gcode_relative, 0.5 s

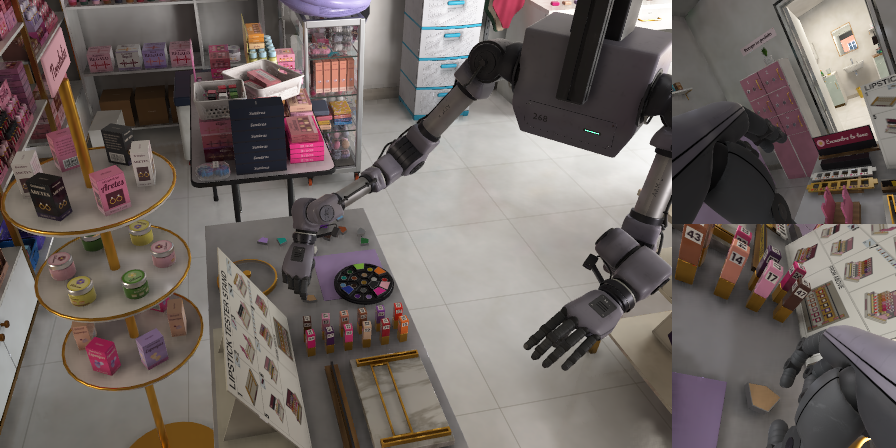R 497 -463 23, 0 0 -100, 91 42 0, 18, tips 16 23 108, 23 69 110, 5 43 74, -11 40 66, -27 37 59. L 571 188 312, 43 -34 -84, -86 13 -49, 96, tips 15 12 123, 26 -105 124, 5 -106 125, -16 -106 122, -40 -102 103. Base. Camera 1380 339 1102, -64 -50 -58, -62 78 0

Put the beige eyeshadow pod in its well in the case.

T1 G91 G1 X1.9 Y12.6 Z-21.8 A0.3 B-0.4 C0.0 S11.5
T1 M100 (thumb) -0.1 4.9 0.0
T1 M100 (index) 0.3 -4.4 0.1
